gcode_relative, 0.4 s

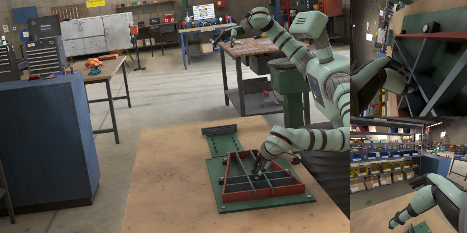R 503 -42 431, 54 51 -67, 75 -66 10, 81, tips 13 -10 103, 18 89 104, 3 90 105. L 459 516 34, 46 -1 -89, -6 100 -4, 11, tips 13 -28 105, 18 -51 105, 4 -51 105. Base. Camera 587 1933 646, 8 -96 -25, -99 -5 -13

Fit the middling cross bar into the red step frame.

T2 G91 G1 X0.9 Y-2.5 Z20.6 A0.0 B0.0 C0.0 S12.4
T2 M100 (middle) 0.0 -1.2 -0.1
